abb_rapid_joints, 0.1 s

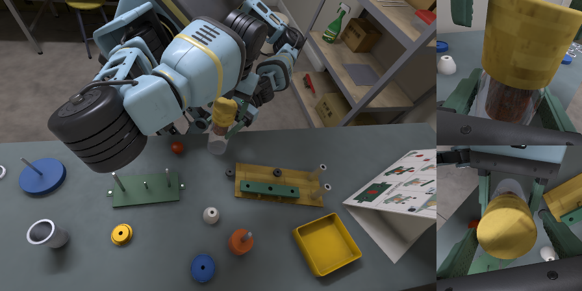R joints 155 64 -95 139 -62 95 164, 322 -247 205, -1 0 -100, 100 4 -1, 81. L joints 103 4 -93 101 -56 14 -55, 316 -256 126, -32 -94 -15, -95 32 0, 66. Torso joints 330. Base. Camera 426 -653 638, -14 54 -83, 90 42 13
T_ROB_R: MoveAbsJ [154.8,63.6,-95.0,139.4,-61.7,95.0,164.2], vmax, fine, tool0;
T_ROB_R: g_MoveTo 81.0;
T_ROB_L: MoveAbsJ [102.8,4.3,-92.7,100.8,-55.5,14.2,-55.3], vmax, fine, tool0;
T_ROB_L: g_MoveTo 66.1;
Set_torso [329.7];
Set_base [0.0,0.0,0.0];

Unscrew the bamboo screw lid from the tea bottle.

T_ROB_R: MoveAbsJ [154.5,63.7,-95.1,139.6,-62.1,94.9,164.2], vmax, fine, tool0;
T_ROB_L: g_MoveTo 55.4;
Set_base [-0.1,0.2,0.0];
